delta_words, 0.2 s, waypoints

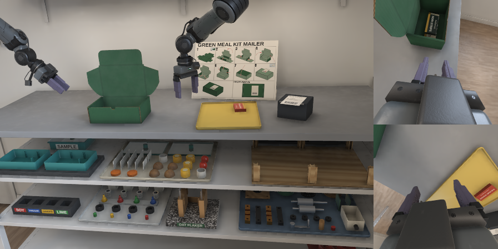R -26 423 1458, 0 100 0, 74 0 67, 88. L -572 380 1492, 70 71 -12, -17 0 -99, 37. Base. Camera 534, -2 36 93, 100 6 0

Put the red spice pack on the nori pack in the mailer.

R right 96 down 8 away 12 cw 17 L right 1 down 1 near 1 B500500500
